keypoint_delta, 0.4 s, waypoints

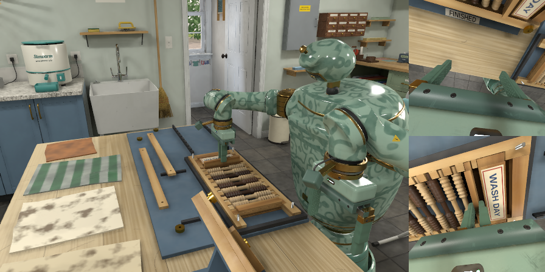R 61 480 1001, 1 100 1, -33 0 95, 11. L 245 380 477, 0 100 1, -33 0 95, 110. Base. Camera 1420, 0 37 93, 100 1 0

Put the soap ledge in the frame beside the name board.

R501504501497499509504500489 L500500500 B500500500
